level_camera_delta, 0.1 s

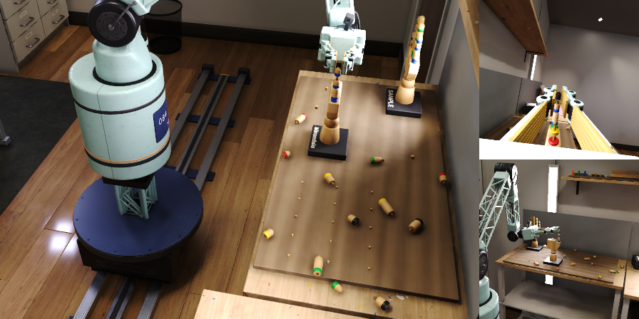R 238 648 1143, -20 -24 -95, -98 0 21, 13. Base. Camera 917, 0 64 77, 100 0 0

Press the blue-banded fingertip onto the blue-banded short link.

R500501500500500500487 B500500500
